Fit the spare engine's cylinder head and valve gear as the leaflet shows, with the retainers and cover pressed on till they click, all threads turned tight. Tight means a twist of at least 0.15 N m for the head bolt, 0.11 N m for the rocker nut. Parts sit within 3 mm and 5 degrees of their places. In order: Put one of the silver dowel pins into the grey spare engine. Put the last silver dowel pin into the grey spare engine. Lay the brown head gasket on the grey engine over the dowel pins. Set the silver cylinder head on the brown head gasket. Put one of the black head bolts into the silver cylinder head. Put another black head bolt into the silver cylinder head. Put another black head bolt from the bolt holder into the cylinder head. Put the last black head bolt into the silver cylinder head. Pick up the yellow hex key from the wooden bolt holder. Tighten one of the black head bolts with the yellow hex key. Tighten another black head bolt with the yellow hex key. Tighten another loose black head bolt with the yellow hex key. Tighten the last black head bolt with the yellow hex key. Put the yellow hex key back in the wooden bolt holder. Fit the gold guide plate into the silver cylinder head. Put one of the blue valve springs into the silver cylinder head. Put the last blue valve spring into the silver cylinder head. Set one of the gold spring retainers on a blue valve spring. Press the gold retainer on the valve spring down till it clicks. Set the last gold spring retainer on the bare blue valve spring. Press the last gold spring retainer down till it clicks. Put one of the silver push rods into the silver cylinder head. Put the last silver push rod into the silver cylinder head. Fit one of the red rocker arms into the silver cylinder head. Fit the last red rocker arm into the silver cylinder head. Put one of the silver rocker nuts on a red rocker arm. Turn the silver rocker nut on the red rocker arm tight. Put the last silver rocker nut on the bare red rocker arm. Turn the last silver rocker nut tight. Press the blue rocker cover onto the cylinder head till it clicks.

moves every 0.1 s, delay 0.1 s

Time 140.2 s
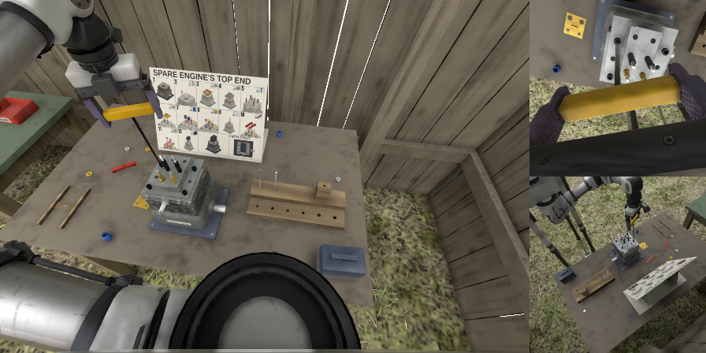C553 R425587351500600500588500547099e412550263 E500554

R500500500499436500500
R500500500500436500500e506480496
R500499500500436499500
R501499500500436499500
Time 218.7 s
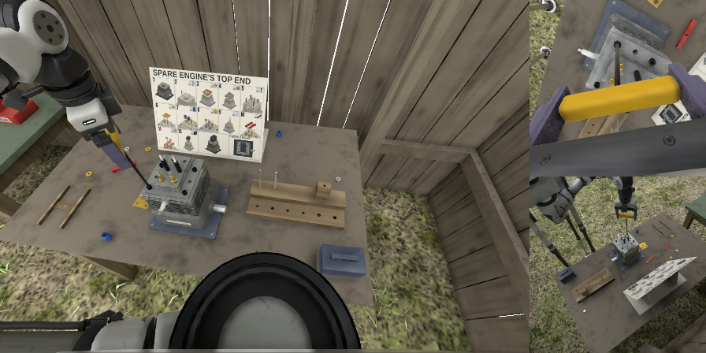C553 R422591333500600501459499591099e411550244 E500554

R499502499500566500500e501497501
R499502500499566501500
R500502500500565501500e502494500
R500502499500564501500e500500501
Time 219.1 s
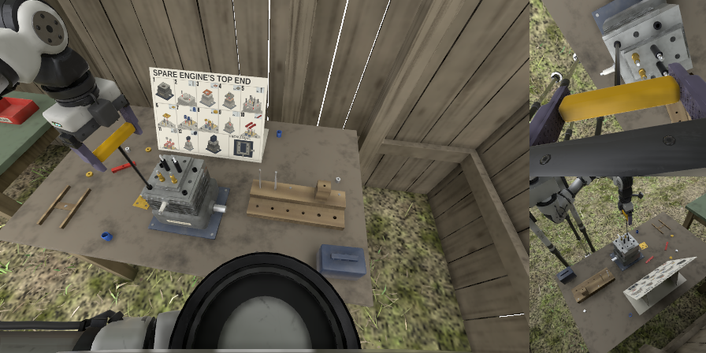C553 R422591333501600500556499583099e411551244 E500554

R499502499500565500500
R499502499500561500500
R499502500500540500500
R500502500500517501500
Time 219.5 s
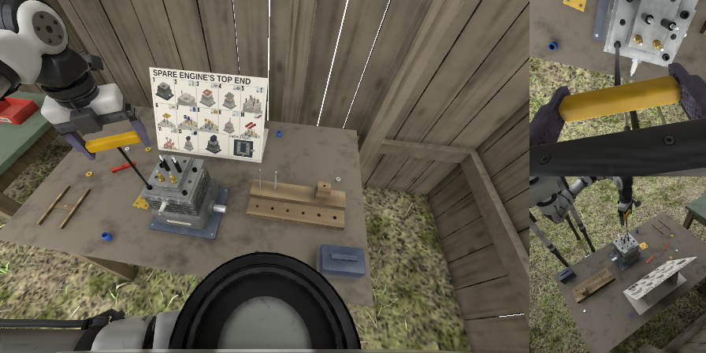C553 R422591332501600500598499520099e410555245 E500554

hold
hold
R499502500499499500500
hold
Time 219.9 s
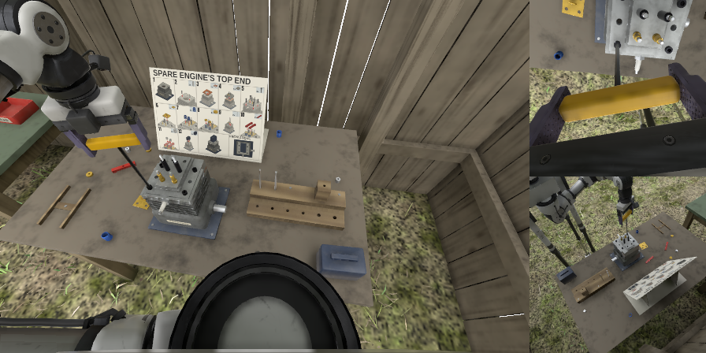C553 R422591333501600500598499517099e410555245 E500554

hold
R500495499
R500489499499496500500
R500488500499475500500e504484499
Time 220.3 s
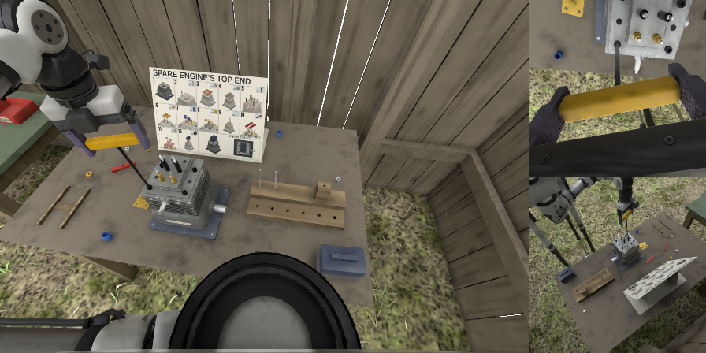C553 R422590332501600500598499519099e410554245 E500554

R500494500499452501500e506478496
R500499500499438501500e507477494
R500500500500436500500
R500499501500436500500
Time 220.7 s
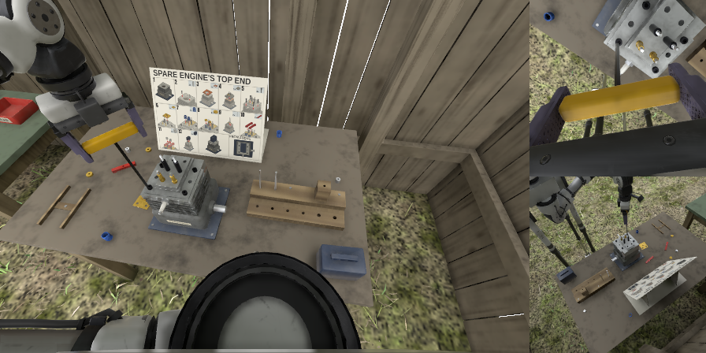C553 R422588332500600500559500580099e413545244 E500554

R500499500500436500500
R500500500500436500500e504491498
R500500500500436500500e501498499
R500500500500436500500e499503501
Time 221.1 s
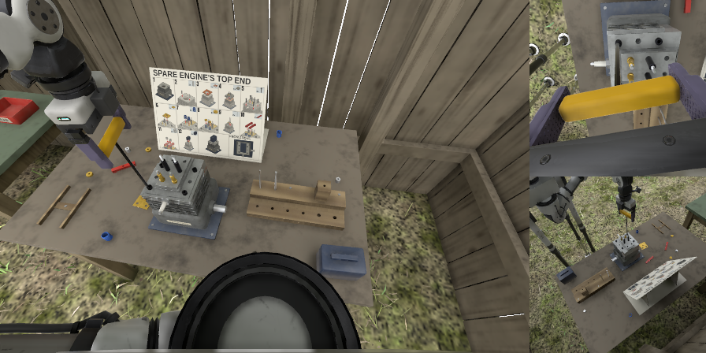C553 R421588332500600500486500599099e415540243 E500554

R500500500499436500500e501498500
R501500500500436500500e500500500
R500500500500435500500e499502501
R500500500500435500500e499502500
